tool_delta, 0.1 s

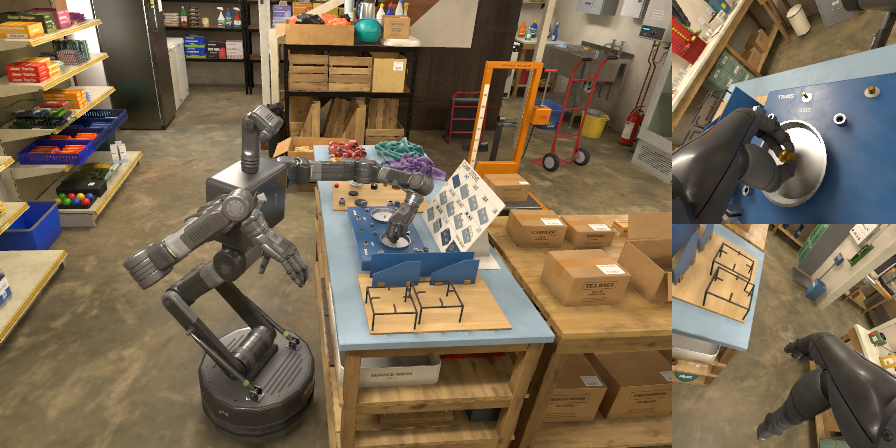R -117 720 1004, 0 100 0, 97 0 -26, 96, tips 15 -12 123, 21 106 124, 4 106 125, -13 107 122, -28 104 102. L 252 891 1490, 0 100 0, 70 0 72, 9, tips 16 -36 123, 24 -60 124, 5 -60 124, -10 -42 57, -22 -42 51. Base. Camera 962, 2 49 87, 100 -3 0

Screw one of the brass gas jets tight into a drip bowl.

R499500501500500500500 L500498499500500536499t500500500i499498500r500500500l500500501 B500500500
